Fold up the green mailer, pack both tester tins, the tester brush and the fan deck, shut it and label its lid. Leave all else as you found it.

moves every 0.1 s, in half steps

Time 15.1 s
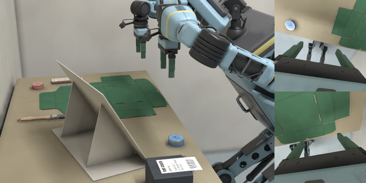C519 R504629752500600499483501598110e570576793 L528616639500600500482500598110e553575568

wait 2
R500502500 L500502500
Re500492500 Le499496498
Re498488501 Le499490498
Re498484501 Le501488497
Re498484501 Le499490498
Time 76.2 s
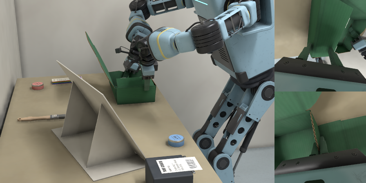C519 R481665749455589493485500599003e504586825 L508646698495589546486454588058e559578616

L499522504455502481496
L500526500456502475500
R500522502502500500510 L498528498457504469493
R500522502502500500508 L499534494463506462500e434500583
L502542490468508459493e444512583
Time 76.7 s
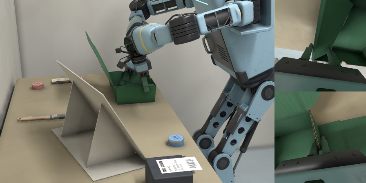C519 R481665750455589493485500599010e504586825 L509652697524597506484498599044e541574634

L504548482468510465500e456522577
L506552481471510474490e466526567
L506542483481508484490
L504536489491504492490
L504530491499502494490
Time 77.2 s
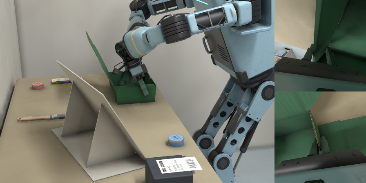C519 R481665750454589493485500599010e504586825 L509656695538592491490514599038e534577646

L504524491503500495490
L504518491507498495490
L502514490507496495490
L502508488509496494490
L500504488509496494490
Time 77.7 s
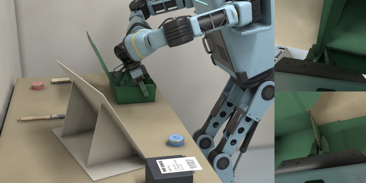C519 R481665750455589493485500599010e504586825 L509656695540592503486503599029e536579642

L500502490509496494490
L500500492507496495490
L501500494503498496490
L501502494498500498490
L501502494498500498490
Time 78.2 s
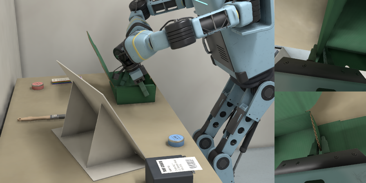C519 R481665749455589493485500599010e504586825 L509656694541591509484498599020e538580639

L499502496498500498490
L498502498498500498490
L498502498498500498491
L498502500500500498491
L498502500500500498492
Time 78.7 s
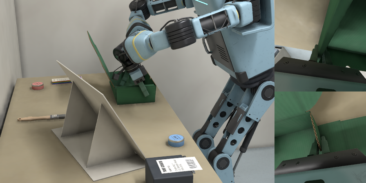C519 R481665749455589493485500599010e504586825 L509656693542590509484498599014e538580639

L498502502500500500493
L498500502500500500493
L497500504500500500494
L499502506500500498494
L497502505500500498495
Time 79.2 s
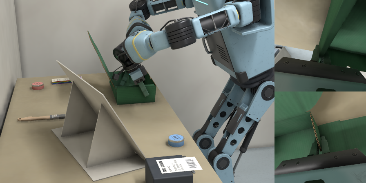C519 R481665749455589493485500599010e504586825 L510656692542590508484499599009e538580639

L497502505502500500495
hold
L498502508498502500518
L498508508489506502500
L499516506479510504500
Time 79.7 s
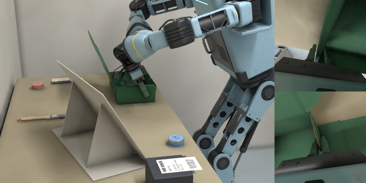C519 R481665749455589493485500599010e504586825 L510657694542591501487505599027e537580641

R500522502500502498500 L497520504474512505500
L498516502477510503506
L499514506487506502500
L499510506496502499490
L499508506500502498490
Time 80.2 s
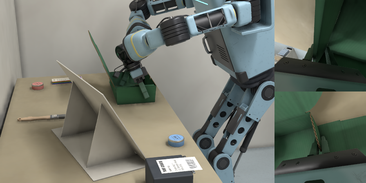C519 R481665749455589494486500599010e504586825 L510659693539591487491518598035e534579647

L499508506500502498490
L500508510500502498490
L500508510500502498490
R494502501 L496502497500500500490
L496500497500500500490
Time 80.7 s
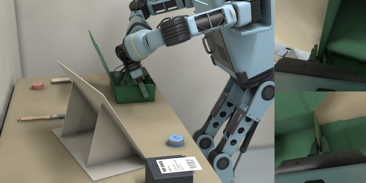C519 R481664750456589494486500599010e504586825 L509659693538592489490516598018e534579646

L498500498496500499491
L502502500496502499491
L502504498496502499491
L502506498498502498500
L502504500505504497500
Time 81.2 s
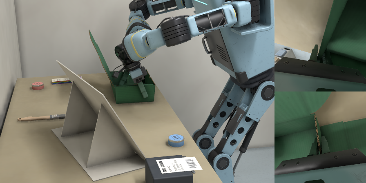C519 R480665750455589494486500599010e504586825 L509659693538592492489513599015e535579645

L504502503511504496500
L504502503511502494493
L504502501509500494494
L504502501507500493494
L504502501506500493495
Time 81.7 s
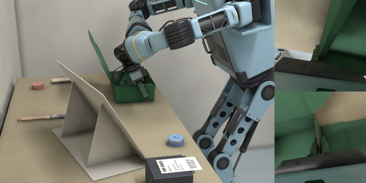C519 R480664750455589494486500599010e504586825 L509658694539592504488501599009e538580641

L502502500501502494495
L502502500499502496495
hold
hold
L504508499499502485505
L506514499499502477500
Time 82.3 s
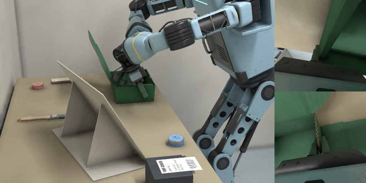C519 R481665750455589494486500599010e504586825 L509659694543590505487500599009e538581641

L508520500500504480500
L504522499498502489500
L504522499497502495505
hold
hold
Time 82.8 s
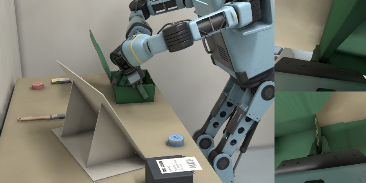C519 R481665750455589494486500599010e504586825 L509659694548588505488501599009e537583644

hold
L504524499
L504528499
R498502500500500500500 L504532499
L504534499
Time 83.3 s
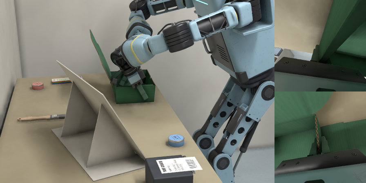C519 R481665750455589494486500599010e504586825 L509660694546589505488501599010e537584644

L507534497
hold
hold
hold
hold
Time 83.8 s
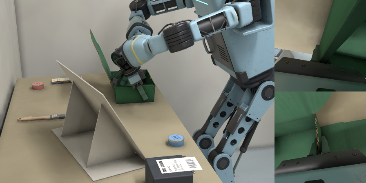C519 R481665750455589494486500599010e504586825 L508661694545589505488501599009e537584644

hold
hold
hold
hold
hold
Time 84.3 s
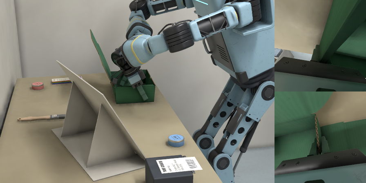C519 R481665750455589494486500599011e504586825 L508661694544589505488501599009e537584644

R496502499500500500507 L508524500498502487490
R496500499 L508520500
R498486500
R498466500500500498500 L508518500
R502436502501500494500
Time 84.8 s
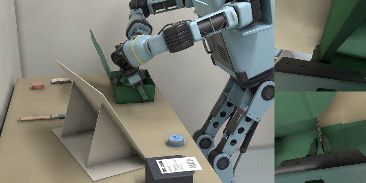C519 R481659750456589494486500599018e504584825 L508661694544590505488501599009e537584643

R506416511503502486510e494442519
R513408527504502468500e498430530
R520416543506502450518
R519442555505502454500
R515472566503502466526
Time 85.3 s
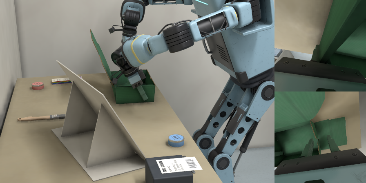C519 R485639760484599498488500599052e505570835 L508661694544590505488501599009e537584643

R512498574502502478500
R507512575501500484530
R508540571500500488500
R510564563498500489526e528520544
R509588545498500489500e519530526
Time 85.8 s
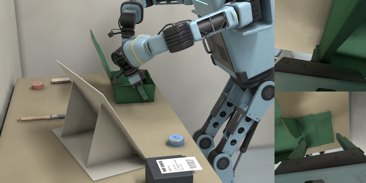C519 R488648778497600497488502599107e512572850 L508661694544590505488501599009e537584643

R503596523497500493507e511540508
R502588509e503540495
R500568502498500500500e500530490
R498548498
R498532498
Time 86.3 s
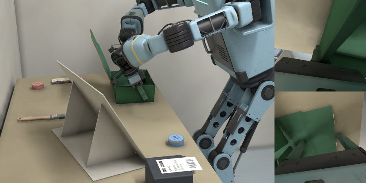C519 R489666780500600496488504599110e513581849 L508661694544590505488501599009e537584644

R496514499
R498514500
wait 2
R497508495
R497504493498500500500
R499504485
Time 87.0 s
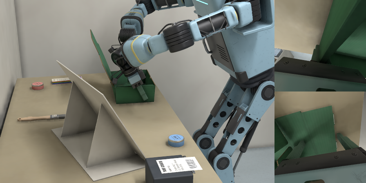C519 R489666780500600497488503599109e513581849 L508661694544590505488501599009e537584644

R500502480498500502500
R503498486491496513500
R503494495483492523500
R505490495480488529500
R503488495478490528500
